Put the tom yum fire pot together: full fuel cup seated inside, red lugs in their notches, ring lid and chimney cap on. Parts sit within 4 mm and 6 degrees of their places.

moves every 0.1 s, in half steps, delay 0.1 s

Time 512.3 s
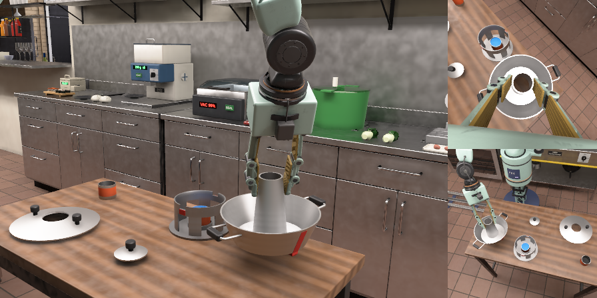C514 R523576482502589546600496503061e473408386

R482462523510534502500
R479466522511534500500
R476466526510534498500
R472470530506534499500
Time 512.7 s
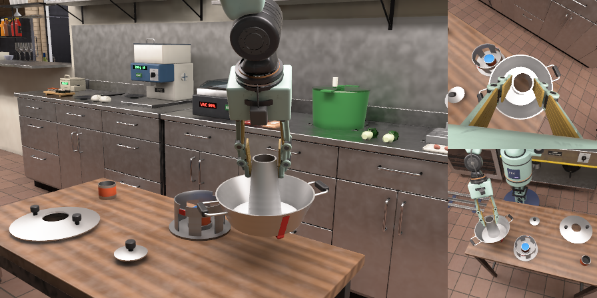C514 R520569487515585550597496477061e462404385

R470472535507534501500
R468476538507534501500
R467474539505534502500
R463480540503534501500
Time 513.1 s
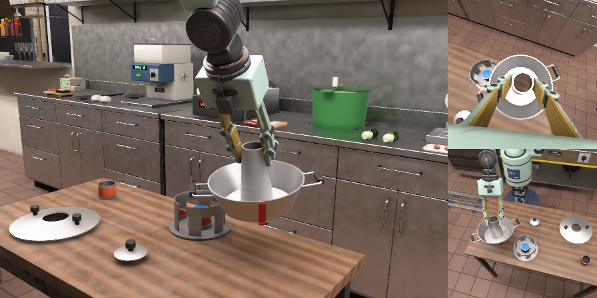C514 R513564494529583548587498451061e452402389

R463480545500534504500
R459484551501536506500
R453486551499540507500
R454486555498538505500
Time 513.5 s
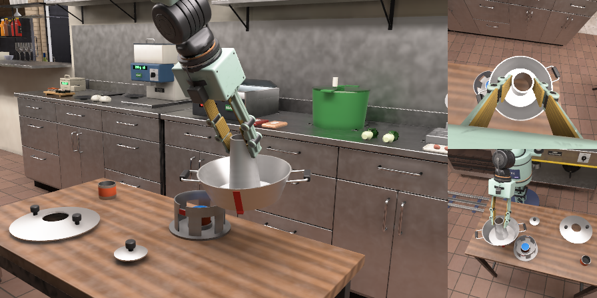C514 R505561503538585537571499430061e443405397

R457492552499534507500
R458496553499530512500
R456500554497528512500
R449504559497524512500
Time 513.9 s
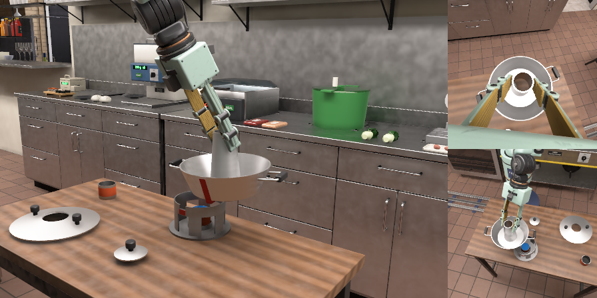C514 R496560513541588523552498415061e438409406

R446510561499518512500
R453512553501508508500
R465512544
R477512527
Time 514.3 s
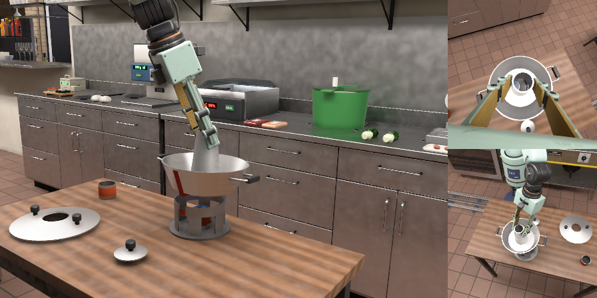C514 R485562525536592513539498408061e435418418

R487510515
R495504504
R498500501
hold
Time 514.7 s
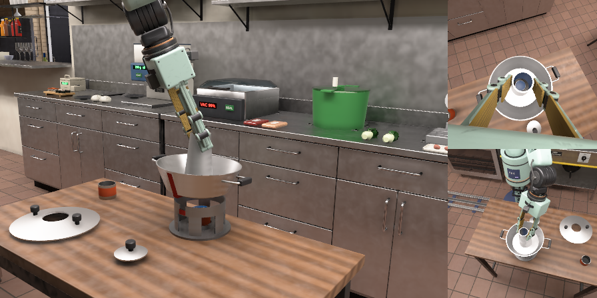C514 R482565529536592515540500408061e434420421

hold
hold
R500504500501500497500
R497514499502500495500
